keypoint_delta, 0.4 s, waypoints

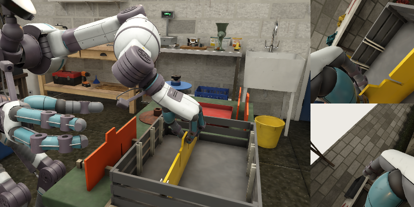R -115 160 376, 100 0 4, 4 -12 -99, 119, tips 21 -14 152, 30 130 154, 6 130 155. L 94 320 633, 22 90 37, -93 7 36, 5, tips 19 -43 153, 34 -67 155, 9 -68 155. Base. Camera 1232, 0 33 94, 100 -1 0

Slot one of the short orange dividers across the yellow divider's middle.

R500500500t500500500i500500500 L531437538476502511523498492t502512500i500485500m500486500
